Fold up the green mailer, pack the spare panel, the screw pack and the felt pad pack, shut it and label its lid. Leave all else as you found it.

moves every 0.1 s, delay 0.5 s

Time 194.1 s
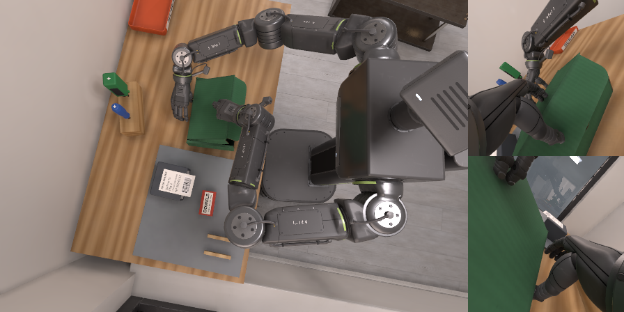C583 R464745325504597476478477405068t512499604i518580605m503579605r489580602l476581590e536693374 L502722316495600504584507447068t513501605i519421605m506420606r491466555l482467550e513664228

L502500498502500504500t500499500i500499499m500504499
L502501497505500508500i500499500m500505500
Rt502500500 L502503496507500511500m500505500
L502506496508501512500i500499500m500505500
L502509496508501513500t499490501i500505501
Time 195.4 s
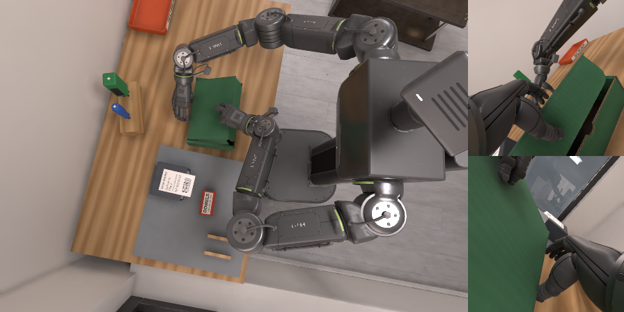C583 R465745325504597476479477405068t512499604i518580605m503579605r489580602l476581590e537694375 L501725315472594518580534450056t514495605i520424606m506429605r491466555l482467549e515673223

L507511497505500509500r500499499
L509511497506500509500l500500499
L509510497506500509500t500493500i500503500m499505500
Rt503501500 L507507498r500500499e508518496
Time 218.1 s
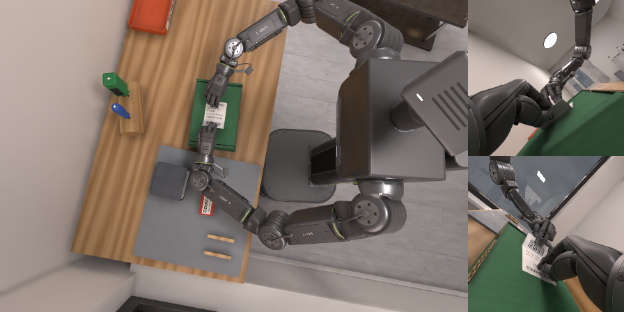C583 R490739328477584450465445424000t511542601i518540605m504541604r489540602l477541592e571700401 L488736308511558581494582443000t512466604i519459605m505459605r491464547l482465543e540714220

Rt501498500i499497499 Lt500502500i500498500m500498500
Rt501502499i499495498 Lt501505500i500492500m500493500r500501501l500500501
Rt502502499i499493497 Lt501508500i500491499m500491500r500501504l501502502
Rt502503500 Lt501508500r500501503l500501504
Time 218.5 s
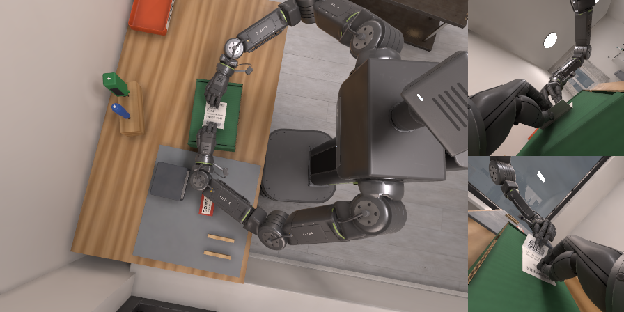C583 R490739328477584450465445424000t511541602i519539605m503541604r489538602l477540592e571700401 L488736308511558581494582443000t512467604i519459605m505459605r491464547l482465543e540714220

Lt501507500r500501506
Ll500500502
Lr500501504l500500503
Lr500500502
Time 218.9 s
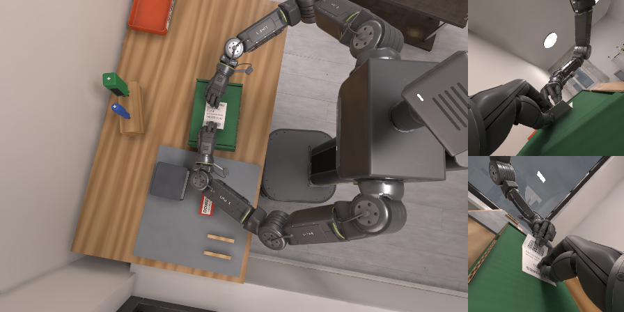C583 R490739328477584450465445424000t511539602i518541605m503541605r489538602l477540592e571700401 L488736308511558581494582443001t512470604i519456606m505455605r491464547l482465543e540714220

Lt501501500
Lr500500501
Lt501500501l501500501
L501500497
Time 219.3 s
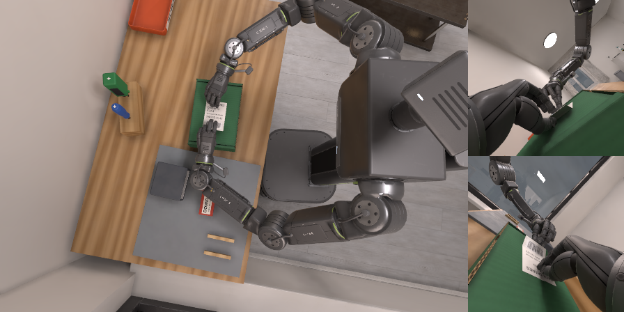C583 R491739328477584450465445424000t511540603i518539604m503541605r489538602l477540592e571700401 L488735308511558581493582443017t512477604i520448605m505448605r492466553l482466547e539714220

L500499491
L499499483l500501501
L497498477t502500500
L497497475
L498494480t500498500
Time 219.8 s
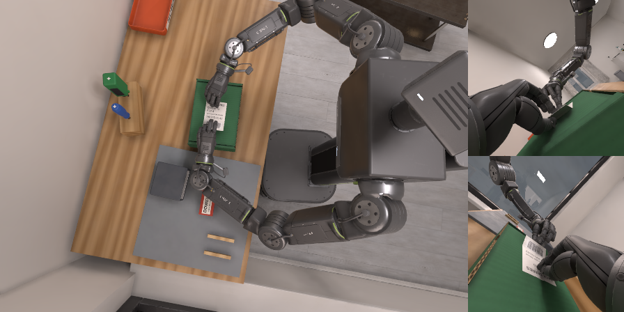C583 R491739328477584450465445424000t511540603i518539604m503541605r489538602l477540592e571700401 L488736308511558581493582443017t512477604i520447605m505448605r492466555l482467549e539714220

L499490487t499497500
L499488492
L500488494
L500491495
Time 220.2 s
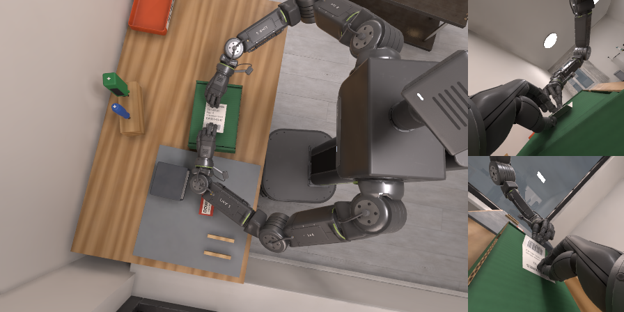C583 R491739328477584450465445424000t511540603i518539604m503543606r489538602l477540592e571700401 L488735303510558581494582443016t513477605i520447605m505448605r492466556l482467550e540714217

hold
hold
hold
hold
